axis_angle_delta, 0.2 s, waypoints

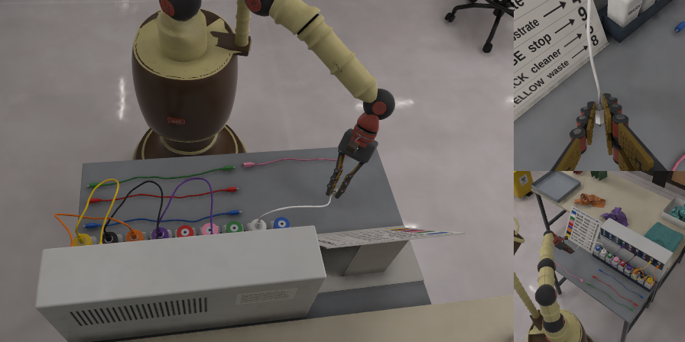R 491 537 778, 46 -22 -86, -45 -89 -1, 12. Base. Camera 1243 291 1904, -57 1 -82, -10 99 8

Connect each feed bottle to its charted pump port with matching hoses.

position: -0.5 -1.2 5.2; rotation: 0.26 -0.03 -0.97 11.9; gripper: 0.0
base: 0.0 0.0 0.0
